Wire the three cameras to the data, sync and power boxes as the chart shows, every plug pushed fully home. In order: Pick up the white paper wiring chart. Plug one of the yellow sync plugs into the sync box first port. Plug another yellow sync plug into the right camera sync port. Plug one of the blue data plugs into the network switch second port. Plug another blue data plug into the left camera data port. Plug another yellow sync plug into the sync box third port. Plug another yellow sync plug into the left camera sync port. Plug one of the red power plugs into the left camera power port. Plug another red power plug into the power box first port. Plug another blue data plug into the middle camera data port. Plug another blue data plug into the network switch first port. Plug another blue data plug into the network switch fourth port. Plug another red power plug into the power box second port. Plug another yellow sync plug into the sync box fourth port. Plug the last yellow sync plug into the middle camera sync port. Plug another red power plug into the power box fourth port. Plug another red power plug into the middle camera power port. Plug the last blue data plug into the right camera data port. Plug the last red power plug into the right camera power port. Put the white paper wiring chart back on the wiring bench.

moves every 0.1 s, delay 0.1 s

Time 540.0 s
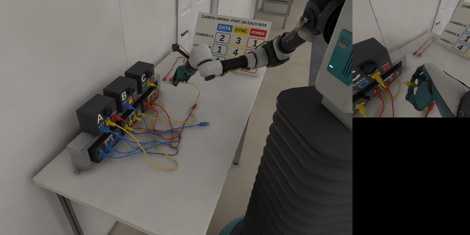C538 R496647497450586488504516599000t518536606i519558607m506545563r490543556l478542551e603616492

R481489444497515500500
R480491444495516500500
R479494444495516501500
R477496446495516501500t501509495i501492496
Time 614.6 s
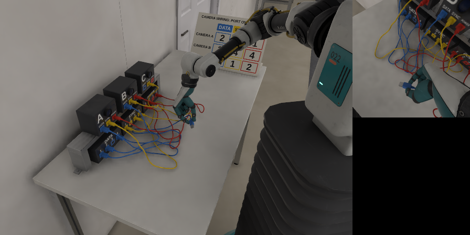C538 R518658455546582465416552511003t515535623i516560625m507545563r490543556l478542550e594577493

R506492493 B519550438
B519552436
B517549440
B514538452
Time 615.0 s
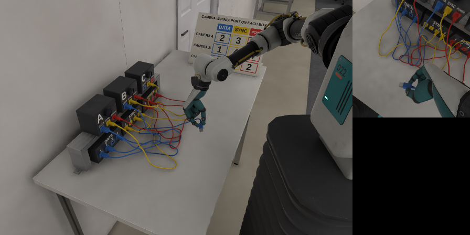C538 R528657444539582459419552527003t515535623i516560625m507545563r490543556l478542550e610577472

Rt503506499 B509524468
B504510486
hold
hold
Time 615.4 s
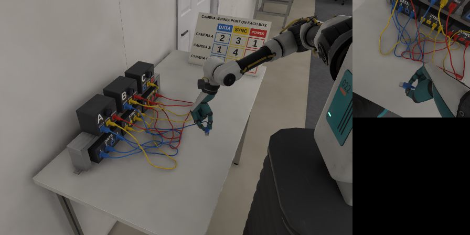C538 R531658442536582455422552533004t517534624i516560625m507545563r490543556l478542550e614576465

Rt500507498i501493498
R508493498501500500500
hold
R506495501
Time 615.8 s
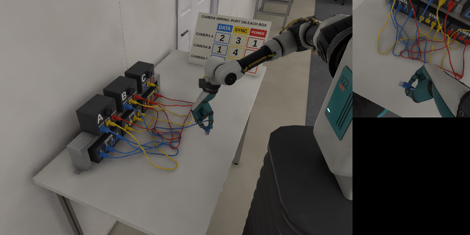C538 R532657442536582456421552533004t516534624i516560625m507545563r490543556l478542550e614576465

hold
R507497503
hold
hold
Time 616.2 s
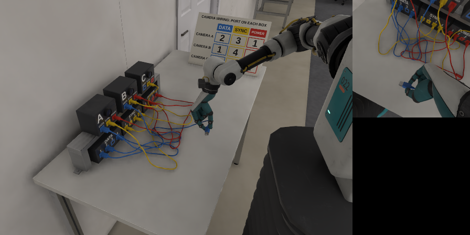C538 R532657442536582455422553533004t516534624i516560625m507545563r490543556l478542550e614577465

R506496501
R504496502501502499500
R501495506503506497500
R497492510505510496500
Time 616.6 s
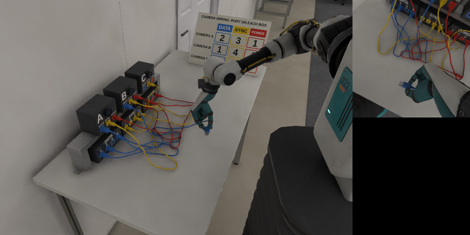C538 R531657443536582455424554536004t516534624i516560625m507545563r490543556l478542550e615582463

R495490513507514497500
R493489515509516498500
R493489516510518500500
R492489516510518502500t500509497i501491497
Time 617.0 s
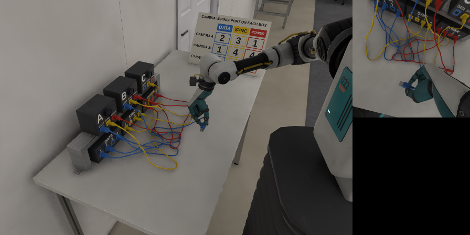C538 R526654448530585457435552556004t516534624i516560625m507545563r490543556l478542550e613591459

R492490517511518505500
R492490517511517506500t500507498i501493498
R493490516511517507500
R492490516510517508500
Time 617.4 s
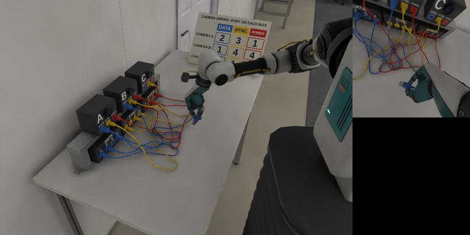C538 R520651455514592464448538576003t516535624i516560625m507545563r490543556l478542550e612596456

R493491516510517509500t501509497i502491497
R492492517509517510500t501507498i501492498
R492492516509517510500t501508498
R491492516508516510500t501507498
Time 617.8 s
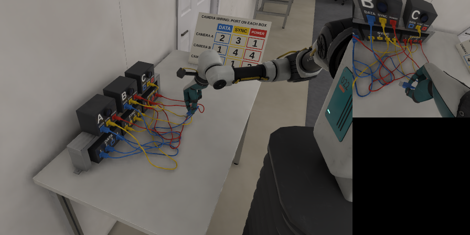C538 R516649460498596472461525589003t516535624i516560625m507545563r490543556l478542550e612604451

R490492515507516510500t501508498
R489493515507517510500t500507498
R489493514507518511500
R489493514506518510500i501491497
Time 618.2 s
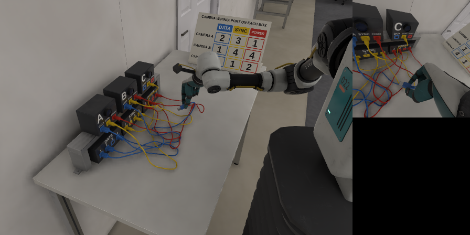C538 R510647467480597484480512597003t516535624i516560625m507545563r490543556l478542550e607613443

R489493514506517510500t501510497i502489497
R488493515505518510500t501509497i502490497
R487493515505518510500t501507498i501492498
R486493515505518510500
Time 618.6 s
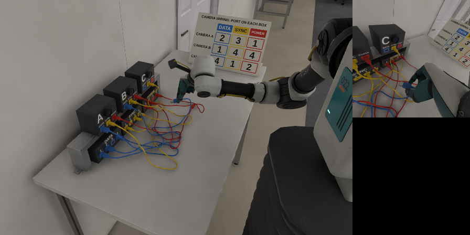C538 R503644473464593498504504600003t516535624i516560625m507545563r490543556l478542550e599620435

R485494515505518510500t501508498i501492497
R482495516504518510500t501510497i502489496
R479496517504517509500t501509497i502490496
R476499517503515508500t500507498i501493498
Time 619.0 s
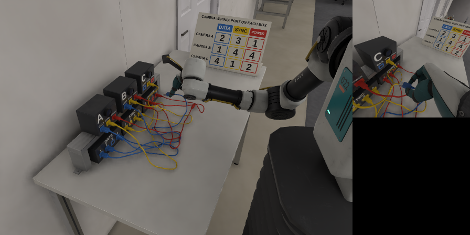C538 R496642480454588513527501596003t516535624i516560625m507545563r490543556l478542550e587623428

R474502517503512506500t500508498i501492498
R474504515502508504500t500510497i501490497
R477506512t501512496i502487496
R484506507t501514495i502486495
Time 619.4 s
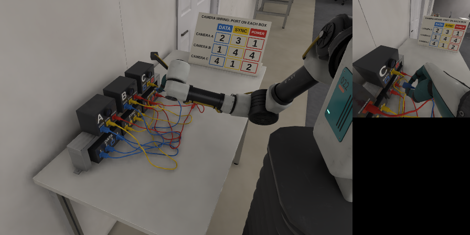C538 R483643488451584522541500591003t516535624i516560625m507545563r490543556l478542550e573622424

R493502503t502516494i503484494
Rt502515495
Rt501508498i502490497
Rt500506498i501493497
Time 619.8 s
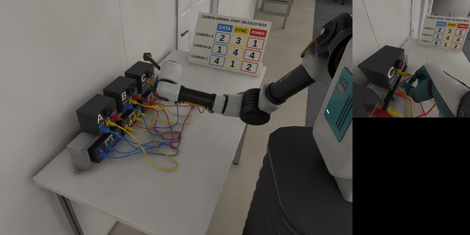C538 R481644489450584522541500591003t516535624i516560625m507545563r490543556l478542550e571621423

hold
R502500500i501493498
hold
hold
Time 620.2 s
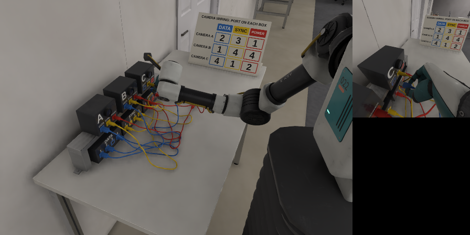C538 R481645489450584522541500591003t516535624i516560625m507545563r490543556l478542550e571621423

R499498500502500502500
R495499501503500504500
R493500502503500503500
R494499502
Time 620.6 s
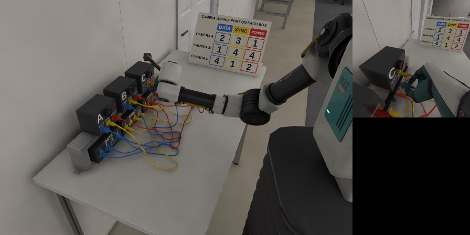C538 R478645490448582525541499591003t516535624i516560625m507545563r490543556l478542550e570621422

R496498502
R497498501
R498499501
R499499500
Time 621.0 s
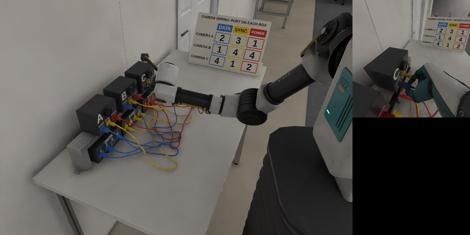C538 R476645491448582525541498591003t516535624i516560625m507545563r490543556l478542550e567620422

R499499500
R498498500
hold
R500499500t501509498i501490497
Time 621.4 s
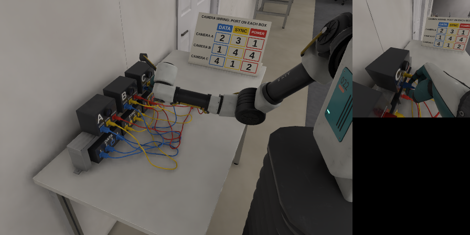C538 R475644491448582525541498591003t515535624i516561625m507545563r490543556l478542550e566619422

Rt502511497i502488496
Rt502513496i502486495
Rt503514495i503484494
Rt503520492i503479491l501500501
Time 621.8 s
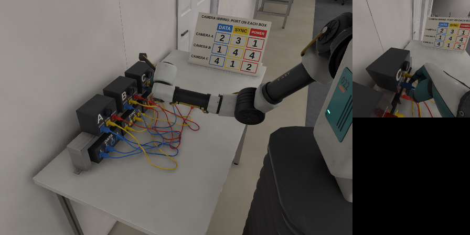C538 R475644491448582525541498591002t515535624i516560625m507545563r490543556l478542550e566619422

Rt505532484i507468483m500500501
R500499500t506536481i508464480
R499499500i508463479
R498498500t506536481m500500499
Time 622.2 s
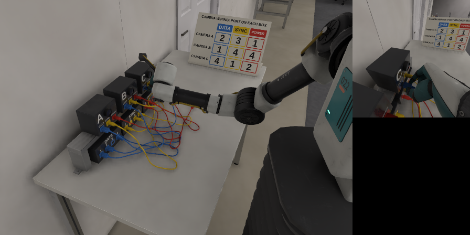C538 R475644491448582525541498591001t516537623i516560625m507545564r490543556l478542551e565619422

R498498500
R497498500
R497499500
R496499500
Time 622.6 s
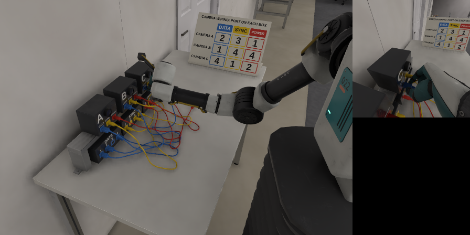C538 R474644492448582525541498591001t515537623i516560625m507545563r490543556l478542551e564619422

R496498501
R495498501
R494498501
R494499500
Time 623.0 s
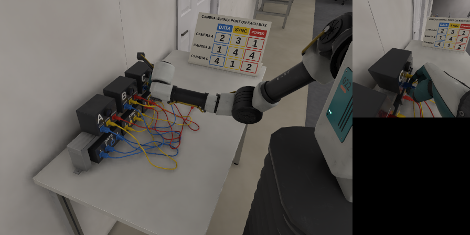C538 R473644492448582525541498591000t514537623i516560625m507545562r490543556l478542551e562618422

hold
hold
R499498500
R501499500t506527487i506470485
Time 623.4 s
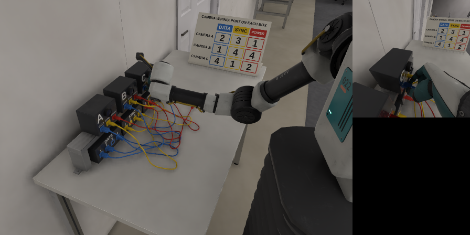C538 R473644492448582525541498591001t515537623i516560625m507545562r490543556l478542551e562618422

R502499500t502510497i502489497
Rt500499500i500501500
Rt500497500i500503500
Rt500497500i500503500
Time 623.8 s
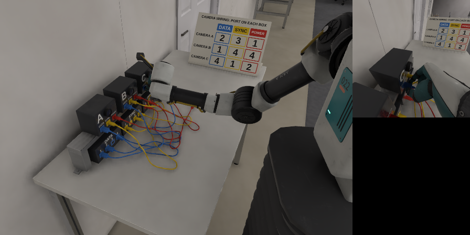C538 R472645492448582525541498591005t514534624i515563625m507545562r490543556l478542551e563618422

hold
R503497498
R507493497t500497500i500499500m500499504r500498503l500498502
R510489495m499499506r500499503l500499502
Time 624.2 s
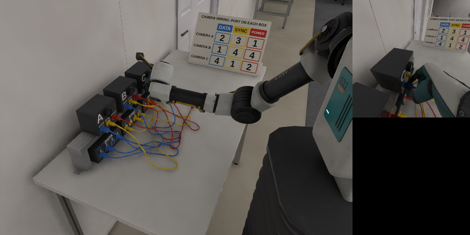C538 R473644492448582525541498591007t514533624i515564625m507545563r490543557l478541552e563618422

R517485493i500499500m500499503l500499502
R523483490t501498501i499500500m500500506r500499506l501499505
R526486489m500500505
R524491490m499500505r500500503l500500503
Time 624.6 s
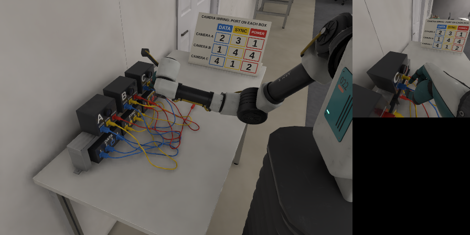C538 R480638489448581525541498591009t515529624i515564625m507544571r490541563l479540557e571621424

R516496493r500500502l500500502
R509498496m500500502
Rm500500502
Rr500499501l500500501
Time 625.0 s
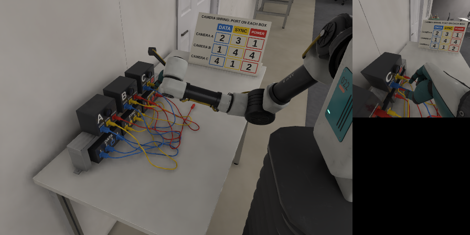C538 R484637487448581525541498591010t515529625i515564625m506543573r490541565l479540559e575622424

hold
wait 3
R503499500
R504499500
hold
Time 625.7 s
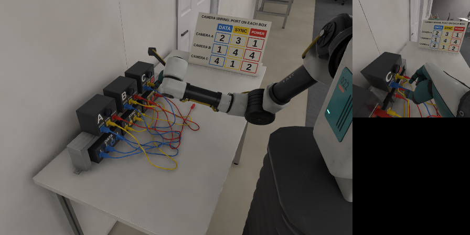C538 R484637487448582525541498591010t515529625i515564625m506543574r490540566l478540559e575622425

R504499499
hold
hold
R510498495
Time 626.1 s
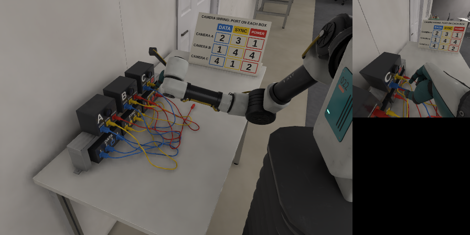C538 R485637487448582525541498591010t515529625i515564625m506543574r490540566l478540559e576622425

R518499492
R526499489
R528499488
R529499488
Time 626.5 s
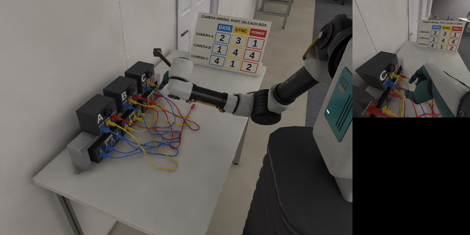C538 R493637483448581525541498591010t515529625i515564625m506543574r490540566l478540559e585624426

R526499489
R517500492
hold
R502499499
